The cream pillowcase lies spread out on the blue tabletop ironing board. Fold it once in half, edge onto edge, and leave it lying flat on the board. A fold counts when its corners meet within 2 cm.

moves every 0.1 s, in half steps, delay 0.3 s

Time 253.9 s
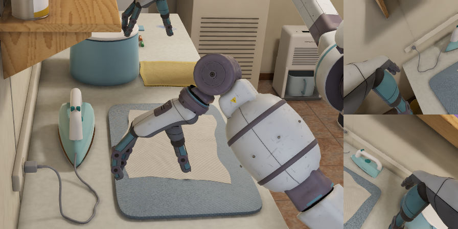C528 R486655687500600500401500486119t521486652i530630654m506630655e610609750 L495664495500600500599500514119t522514652i530370654m506370654e600674446

hold
R506502492t500503501i500497501m500496500 L506502514t500497501i500503501m500504500
R516506482t500507501i500493501m500493500 L514504534t500493501i500507501m500507500
R530514468500502500500t500510501i500490501m500490500 L524508562500502500500t500490501i500510501m500510500
R542524454500504500500t500510500i500490500m500490500 L532512588500504500500t500490500i500510500m500510500
R548532446500504500500t500510500i500491500m500489500 L537518604t500490500i500509500m500511500
R548534444500504500500t500510500i500491500m500489500 L539522608500504500500t500490500i500509500m500511500e472506520
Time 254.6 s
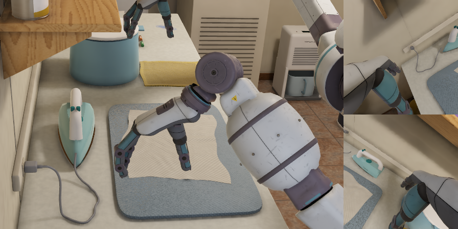C528 R489656683500600500401500486108t521494653i530621655m506623654e611609750 L497665501500600500599500514108t522506653i530379655m506377654e599675447

R546538446t500510500i500490500m500489500 L539524606500504500500t500490500i500510500m500511500e470504522
R546542448500504498500t500505500i500490500m500495500 L539526606500504498500t500495500i500510500m500505500e470498522
R544546452t500504500i500499500m500499500 L539530604500504498500t500496500i500501500m500501500e474484518
R542550454498504500500t500501500i500501500m500499500 L539532604t500499500i500499500m500501500e470484522
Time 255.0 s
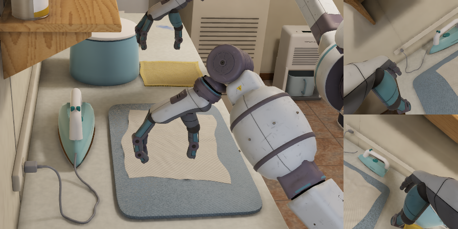C528 R499664671499600500401499489079t521508653i530607655m506607654e613607750 L506669525499600500599501511079t522492653i530393655m506393654e593677451

R540556456t500503500i500498500m500495500 L539536602502504500500t500496500i500502500m500504500e468492526
R538556458500504500500i500499500m500499500 L537540604502504500500t500498500i500502500m500501500e468484526
R532556462t500508500i500495500m500498500 L533542592502504498500t500492500i500505500m500502500e470488524
R528550468t500502500i500499500m500498500 L530540578502504498500t500498500i500501500m500502500e468496530
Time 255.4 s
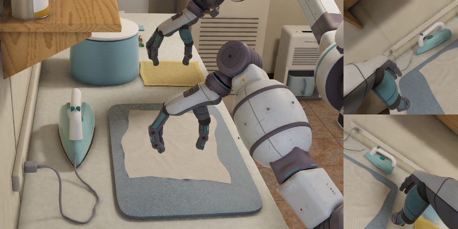C528 R507673663499600500400499492075t522510653i530605655m506605655e613605749 L513675544499600499600501509075t522490653i530394655m506395654e587675455

R520542476498502500500t500503500i500499500 L522534560t500497500i500501500
R514532484t500499500m500499500 L516528546500502500500t499501500e480498520
R508520490 L510516526e492492506
L504506512
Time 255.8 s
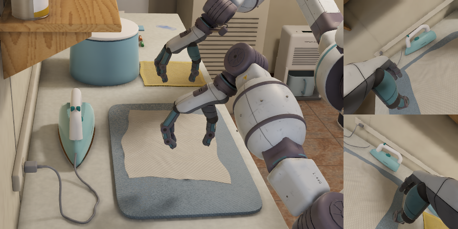C528 R513684656499600500400499494068t522515653i530603655m506602655e610604746 L520684562500600500600500506067t522485653i530398655m506397655e581673461

L502500502t500501500
hold
R500500500
R498504500t500502500i500499500m500498500 L496504500t500498500i500501500m500502500
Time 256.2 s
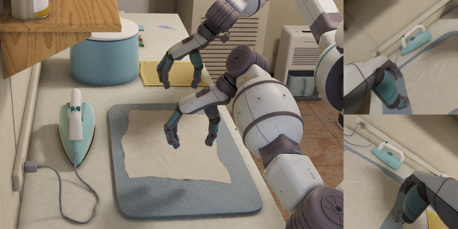C528 R514685655499600500400499494068t522514653i530603655m506602655e610604746 L521685564500600500600500506068t521486653i530398655m506397655e579672462

R490520494t500501500i500500499m500499500 L488520504t500499500m500501500
R480542488t500505500i500497500m500498500 L480542508t500495500i500503500m500502500
R472566484t500501500i500499500m500498500 L474568510t500499500i500501500
R472580484t500501500i500499500m500499500 L472580508t500499500i500501500e502540502
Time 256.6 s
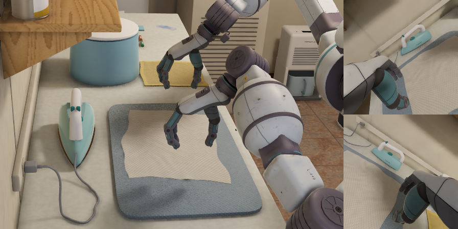C528 R513687654499600500400499494067t522515653i530602655m506601655e608604746 L520687564500600500600500506066t521485653i530398655m506398655e579673462

R482574490t500506500i500495500m500497500 L482574506t500494499i500504499m500503499e506536498
R494558496500500500500t499500500i500499500m500499500 L492558504t500501500i500501500m500501500e508528496
R502540500t500498500 L500540502t500502500
R502526500t500497500 L502526500
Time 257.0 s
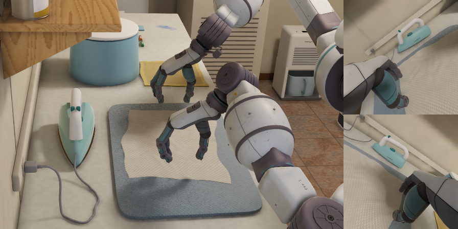C528 R508703651500600500400500494059t522520653i530598655m506599655e598605741 L515703566500600500600500506058t521480653i530402654m506401654e579680463

R498518500 L500518500t500501500
R498514500 L500512500
L500508500
hold
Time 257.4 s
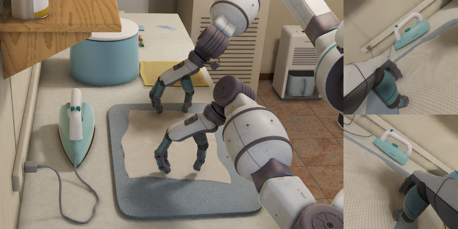C528 R508708651500600500400500494062t521517653i530599655m506599655e595607741 L515708566500600500600500506062t521483653i530401655m506400655e580684463

hold
hold
hold
R500504500 L500504500
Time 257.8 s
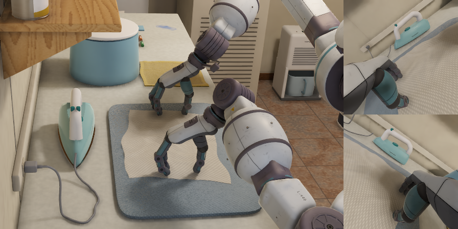C528 R508708651500600500400500494062t521517653i530599655m506599655e595607741 L515708566500600500600500506062t521483653i530401655m506400655e581685462

R500508500 L500506500
L500506500
Rm500501500
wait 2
R500508498t500504500i500496500m500497500 L500506502t500497500i500504500m500504500
Rt500505500i500495500m500495500 Lt500495500i500505500m500505500
R500508498 L498508502i500505500m500505500
Rt501505500i500495500m500495500 Lt501495500i500506500m500505500
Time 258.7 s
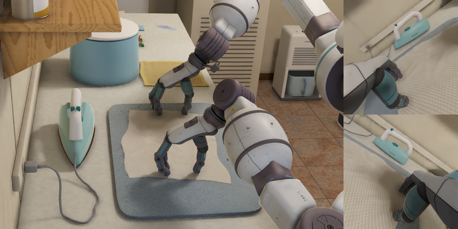C528 R508709651499600500400499494062t521517653i529599655m506599654e594607741 L515709566500600500600500506061t521483653i530401655m506401655e581685462

Ri500495500m500495500 Li500506500m500505500
Rt501504500m500495500 Li500506500m500505500
Rt500505500i500495500m500495500 Lt501495500i500507499m500505500
R500508500i501495500m500495500 L500508500i500507499m500505500
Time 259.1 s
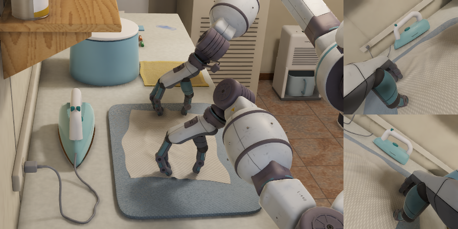C528 R508709651499600500400499494054t521520653i529597655m506593654e594607741 L515709566500600500600500506054t521481653i529405655m506408655e580685463

Rt500505500i501494500m500495500 Lt501495500i500507500m500505500
Rt501505500i500494500m500495500 Lt500495500i500505500m500505500
Rt501506500i500494500m500495500 Lt500494500i500505500m500505500
Rt501506500i500494500m500495500 Lt500494500i501506500m500505500
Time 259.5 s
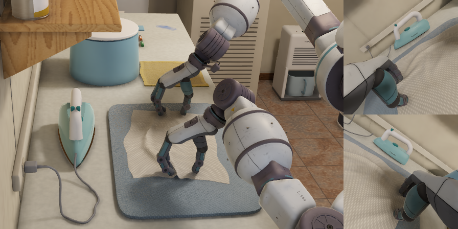C528 R508708651499600500400499494048t521522654i530594655m506587654e594607741 L515709566500600500600500506046t521479653i529412654m506413655e580685463

Rt500506500i500493500m500495500 Lt500493500i501506500m500505500
Rt500507499i500493499m500495500 Lt501499500i500506500m500505500
Rt500507499i500498499m500495500 Li500507500m500505500
Rt500506499m500495500 Li500507500m500505500
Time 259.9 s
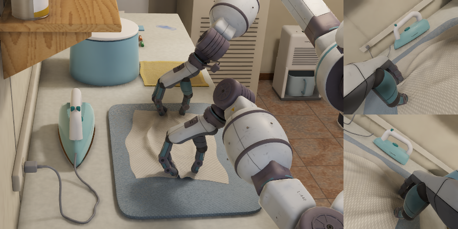C528 R508708651499600500400499494040t521526654i530591655m506581654e594607741 L515709567500600500600500506037t521476654i530417655m506419655e580685463

Rm500495500 Li500503499m500506500
Rt500505500m500495500 Lm500506500
Rt500504500m500495500 Lm500506500
Rt500505500m500495500 Lm500506500
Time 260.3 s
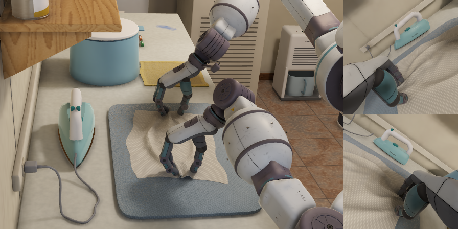C528 R508709651499600500400499494029t521532653i530588654m506575655e594607741 L515709566499600500600501506032t521476654i530421656m506427655e581685463

Rt500505500m500495500 Lm500506500
Rt500506500m500495500 Lm500506500
Rt500507499m500494499 Lm500506499
Rt500508499m500494499 Lt500491499i500504499m500501499
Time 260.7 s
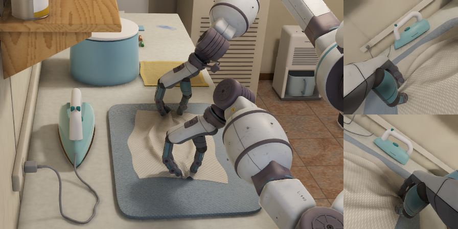C528 R508708651500600500400500494025t521534654i530588654m506571655e594607740 L515709566500600500600500506027t522475653i530422655m506433655e580685463

Rt500503499m500495500 Lt501485498i500507498m500502498
Rm500496500 L498506500t501481497i500509498m500503498
Rt501508498i500497500m500500499 Lt501485497i500507498
Rt501513497i500494499m500499498 Lt501490498i500505499m500504499
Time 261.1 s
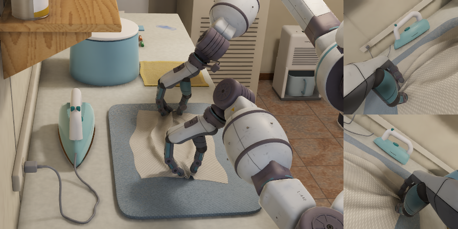C528 R509708651500600500400500494019t521537654i530588654m506564654e594607740 L515709567500600500600500506021t521472653i530425654m506438654e580685463

Rt502517496i500492499m500498498 Lt500494499i500504500
Lm500503500
Ri500494499m500497499 Lt500495499i499504499
Rt500505498i500495499 Lt500494499i499505499
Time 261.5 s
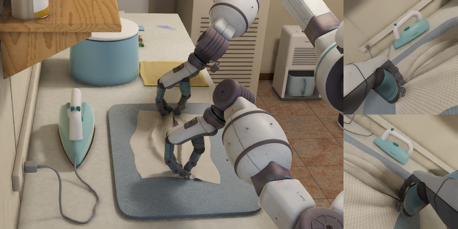C528 R508709651500600500400500494008t522546652i530585654m506562653e594607740 L515709566500600500600500506000t523456651i530433652m506442653e580685463

Rm500496499 Lm500502499
Rt500505499 Lt500493498i500505499
hold
Ri500498500m501496499
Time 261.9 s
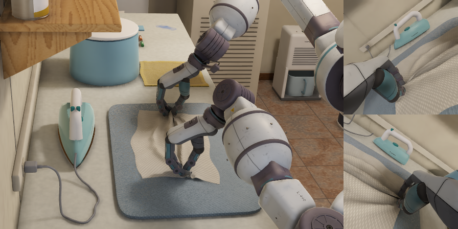C528 R508709651499600500400499494000t523551650i530580653m506562653e594607741 L515709567500600500600500506000t522455651i529435653m506442653e580685463

Rt499506499m501495499
Rt499506498 Lt500493498i500505498
Ri500498499m500494498
R500506500t499507497i500497499
hold
Rt499507498
